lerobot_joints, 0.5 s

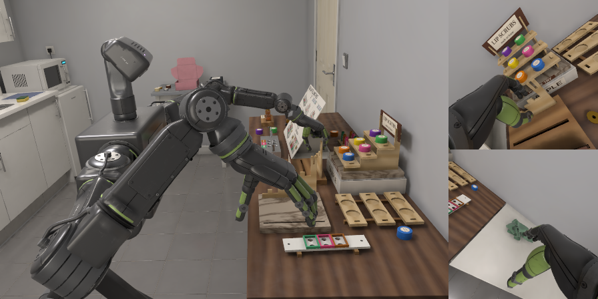R joints 84 82 -43 112 -93 96 -152, 402 -397 335, 0 1 -100, 100 0 0, 96, tips 15 -12 123, 21 106 124, 4 106 125, -13 107 122, -28 104 102. L joints 103 63 -113 75 87 -38 17, 612 448 135, 11 -1 -99, -99 -2 -11, 36, tips 15 -21 124, 24 -72 126, 7 -73 125, -10 -40 66, -22 -39 60. Torso joints 379. Base. Camera 379 -964 671, -9 93 -35, 99 7 -7
{"right_j1.pos": 83.9, "right_j2.pos": 81.6, "right_j3.pos": -42.6, "right_j4.pos": 111.9, "right_j5.pos": -93.4, "right_j6.pos": 96.2, "right_j7.pos": -152.1, "right_grip.pos": 100, "right_thumb_x.pos": 14.9, "right_thumb_y.pos": -12.0, "right_thumb_z.pos": 123.1, "right_index_x.pos": 21.1, "right_index_y.pos": 105.7, "right_index_z.pos": 124.2, "right_middle_x.pos": 4.0, "right_middle_y.pos": 106.3, "right_middle_z.pos": 125.3, "right_ring_x.pos": -12.5, "right_ring_y.pos": 106.7, "right_ring_z.pos": 121.6, "right_little_x.pos": -28.2, "right_little_y.pos": 104.4, "right_little_z.pos": 102.2, "left_j1.pos": 103.0, "left_j2.pos": 63.1, "left_j3.pos": -113.3, "left_j4.pos": 75.1, "left_j5.pos": 87.3, "left_j6.pos": -38.2, "left_j7.pos": 17.4, "left_grip.pos": 38, "left_thumb_x.pos": 15.1, "left_thumb_y.pos": -21.3, "left_thumb_z.pos": 124.4, "left_index_x.pos": 23.6, "left_index_y.pos": -72.2, "left_index_z.pos": 125.6, "left_middle_x.pos": 6.8, "left_middle_y.pos": -73.1, "left_middle_z.pos": 125.1, "left_ring_x.pos": -9.8, "left_ring_y.pos": -40.1, "left_ring_z.pos": 65.9, "left_little_x.pos": -21.5, "left_little_y.pos": -38.9, "left_little_z.pos": 59.6, "t1.pos": 378.8, "forward.pos": 0.0, "left.pos": 0.0, "turn_left.pos": 0.0}

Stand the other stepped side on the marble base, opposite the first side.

{"right_j1.pos": 83.9, "right_j2.pos": 81.6, "right_j3.pos": -42.6, "right_j4.pos": 111.9, "right_j5.pos": -93.3, "right_j6.pos": 96.3, "right_j7.pos": -152.1, "right_grip.pos": 100, "right_thumb_x.pos": 14.9, "right_thumb_y.pos": -12.0, "right_thumb_z.pos": 123.1, "right_index_x.pos": 21.1, "right_index_y.pos": 105.6, "right_index_z.pos": 124.3, "right_middle_x.pos": 3.9, "right_middle_y.pos": 106.3, "right_middle_z.pos": 125.3, "right_ring_x.pos": -12.6, "right_ring_y.pos": 106.7, "right_ring_z.pos": 121.6, "right_little_x.pos": -28.2, "right_little_y.pos": 104.3, "right_little_z.pos": 102.2, "left_j1.pos": 97.9, "left_j2.pos": 60.8, "left_j3.pos": -115.8, "left_j4.pos": 72.2, "left_j5.pos": 88.0, "left_j6.pos": -31.1, "left_j7.pos": 16.8, "left_grip.pos": 18, "left_thumb_x.pos": 15.2, "left_thumb_y.pos": -30.0, "left_thumb_z.pos": 124.4, "left_index_x.pos": 23.6, "left_index_y.pos": -60.4, "left_index_z.pos": 125.6, "left_middle_x.pos": 6.0, "left_middle_y.pos": -63.2, "left_middle_z.pos": 125.1, "left_ring_x.pos": -9.8, "left_ring_y.pos": -40.0, "left_ring_z.pos": 66.1, "left_little_x.pos": -21.0, "left_little_y.pos": -38.8, "left_little_z.pos": 59.5, "t1.pos": 378.5, "forward.pos": 0.0, "left.pos": 0.0, "turn_left.pos": 0.0}
